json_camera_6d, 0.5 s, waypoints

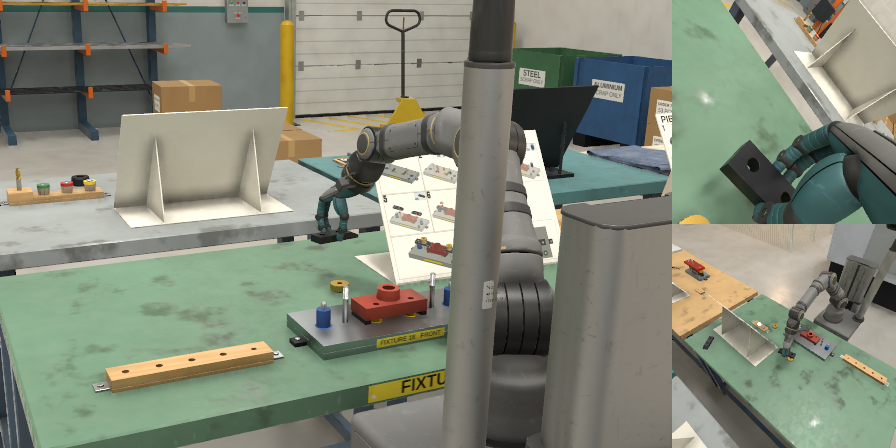R -5 17 1645, -2 96 27, -64 -22 73, 25, tips 13 20 104, 20 57 105, 5 57 105. Base. Camera 578, 2 -96 -28
{"arm": {"position": [-0.005, 0.017, 1.645], "rotation": [-0.765, 0.163, -0.623, -0.644, -0.222, 0.732], "gripper": 0.025, "thumb": [0.013, 0.020, 0.104], "index": [0.020, 0.057, 0.105], "middle": [0.005, 0.057, 0.105]}, "base": [0.000, 0.000, 0.000]}

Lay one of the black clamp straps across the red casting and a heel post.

{"arm": {"position": [-0.004, -0.013, 1.636], "rotation": [-0.761, 0.163, -0.628, -0.649, -0.221, 0.728], "gripper": 0.010, "thumb": [0.014, 0.040, 0.098], "index": [0.019, 0.048, 0.102], "middle": [0.005, 0.048, 0.101]}, "base": [0.000, 0.000, 0.000]}
